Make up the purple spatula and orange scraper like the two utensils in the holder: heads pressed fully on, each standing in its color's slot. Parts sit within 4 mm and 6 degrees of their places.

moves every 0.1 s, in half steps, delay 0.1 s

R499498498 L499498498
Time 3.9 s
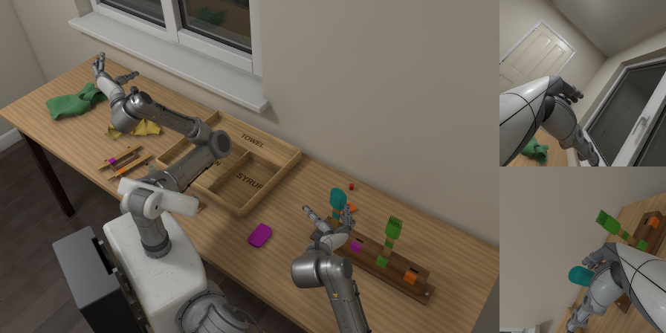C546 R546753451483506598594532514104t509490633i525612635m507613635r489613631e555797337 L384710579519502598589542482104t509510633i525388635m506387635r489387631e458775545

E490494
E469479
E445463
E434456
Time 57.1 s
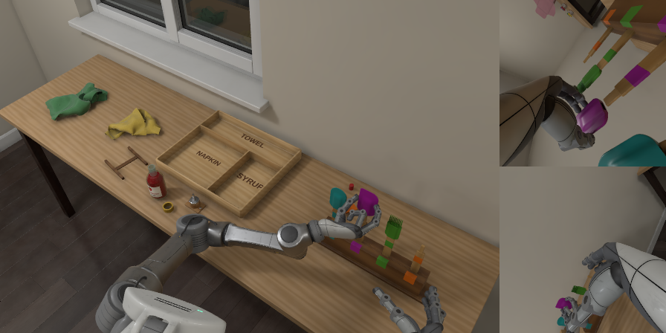C546 R573718365490506599594532508104t509490633i525612635m507613635r489613631e592769271 L574755454565471570428504569050t513484634i527416636m507419635r489453561e443791462

Lt501475495
Lt501475495
Lt501475495
L496500500t501475495
L496504502t501475495
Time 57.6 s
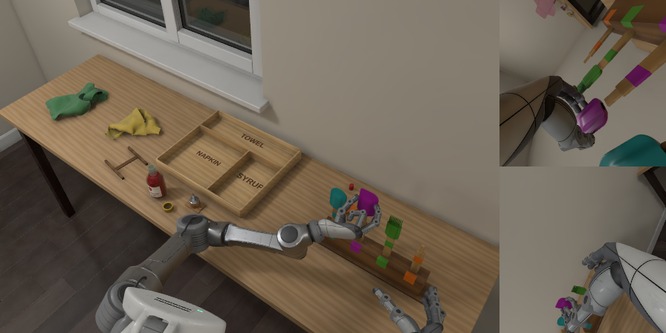C546 R573718365490506599594532508104t509490633i525612635m507613635r489613631e592769271 L574755454565471570428504569050t513484634i526416636m507419635r489453561e443791462

L496508502498502501500t501475495
L496508500t501475495
L496508500t501475495
L497510499t501475495
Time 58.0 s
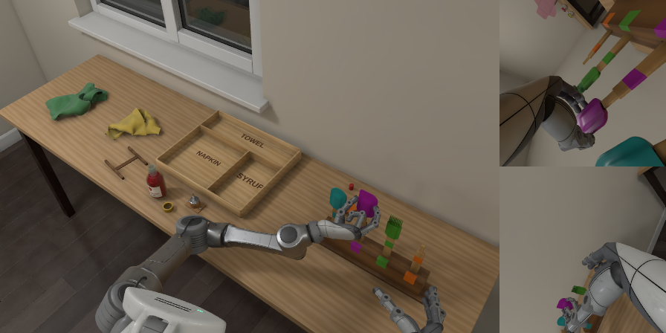C546 R573718365490506599594532508104t509490633i525612635m507613635r489613631e592769271 L573757454566472570428504569050t513484634i526416636m507419635r489453561e443792461

L497510499t501475495
L497510499t501475495
L497508499t501475495
L497508499t501475495
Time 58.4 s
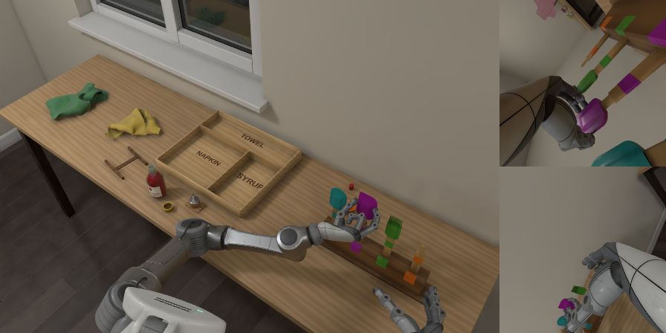C546 R573718365490506599594532508104t509490633i525612635m507613635r489613631e592769271 L573760454566472570428504570050t513484634i526416636m507419635r489453561e442795460

L497510499t501475495
L496512500t501475495
Lt501475495
Lt501475495
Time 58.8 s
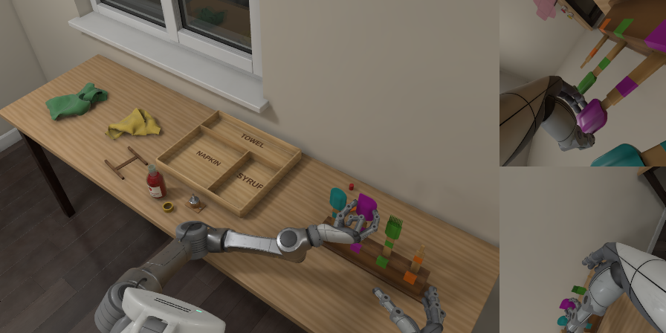C546 R573718365490506599594532508104t509490633i525612635m507613635r489613631e592769271 L573761454566471570428504570050t513484634i526416636m506419635r489453561e442797459

L498502501t501475495
Lt501475495
Lt500481497i499511498m500508498
L495500498t500493500i500504500m500503500
L494500496t500501500i500499500m500499500
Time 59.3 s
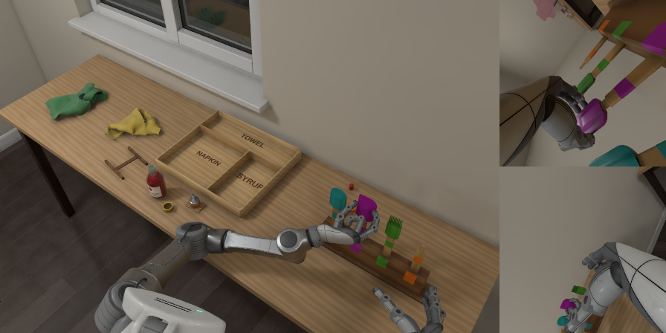C546 R573718365490506599594532508104t509490633i525612635m507613635r489613631e592769271 L573762454566471570428504570050t513484634i526416636m506419635r489453561e442797459

hold
L496496500m500498500
L499484503497498503500t500501500i500499500m500498500
L502470504492498507500t500503500i500497500m500496500
